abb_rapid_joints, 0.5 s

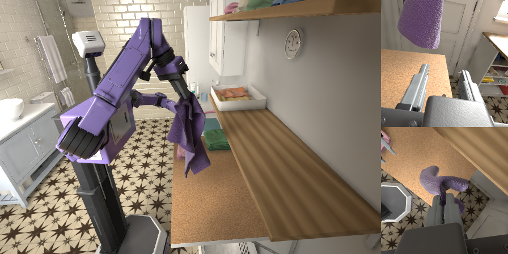R joints 125 42 108 84 -21 -137 41, 490 -186 1434, 36 23 -90, 84 -50 21, 7. L joints 48 63 116 115 135 46 84, 443 59 1086, 4 -98 -18, -100 -4 0, 46. Torso joints 837. Base. Camera 597 -817 1647, -12 87 -47, 99 12 -3
T_ROB_R: MoveAbsJ [124.6,42.4,107.8,83.6,-21.2,-137.0,40.6], vmax, fine, tool0;
T_ROB_R: g_MoveTo 6.9;
T_ROB_L: MoveAbsJ [47.9,63.5,115.7,115.1,135.2,46.1,84.4], vmax, fine, tool0;
T_ROB_L: g_MoveTo 45.7;
Set_torso [836.8];
Set_base [0.0,0.0,0.0];

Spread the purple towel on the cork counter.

T_ROB_R: MoveAbsJ [124.6,42.4,107.8,83.6,-21.1,-137.0,40.5], vmax, fine, tool0;
T_ROB_R: g_MoveTo 6.2;
Set_base [0.1,0.0,0.0];
